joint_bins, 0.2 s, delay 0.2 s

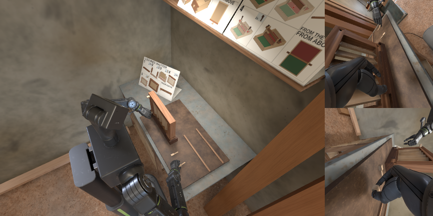R joints 23 45 -82 108 -12 -25 -1, 365 -63 49, 64 1 -77, -2 100 0, 4, tips 13 26 104, 13 49 105, 5 37 56, -8 35 50, -18 34 46. L joints -45 54 20 117 77 -43 -71, 332 372 140, 29 18 -94, -46 89 3, 13, tips 12 -21 105, 13 -58 106, 6 -36 62, -8 -34 56, -18 -32 50. Torso joints 878. Base. Camera 112 -436 1278, 25 57 -78, 88 -46 -5

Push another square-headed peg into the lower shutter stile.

129 102 123 122 126 108 128 0 128 128 128 128 128 128 128 128 128 128 128 128 128 128 128 128 128 128 128 128 128 128 44 128 128 128 128 128 128 128 128 128 128 128 128 128 128 128 129 128 128 128
